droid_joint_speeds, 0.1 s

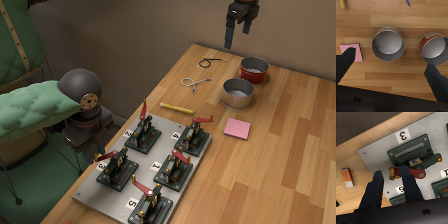R joints 93 39 -91 113 -88 90 -107, 702 -88 135, 0 0 -100, 0 100 0, 28. L joints 132 -16 132 98 49 63 124, 772 478 246, 0 0 -100, 0 100 0, 110. Torso joints 575. Camera 1135 -362 744, -44 58 -69, 79 62 2

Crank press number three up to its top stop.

[-0.01, 0.00, -0.01, -0.01, -0.02, -0.01, -0.01, 0.74, 0.00, 0.00, 0.00, 0.00, 0.00, 0.00, 0.00, 0.00, 0.000]
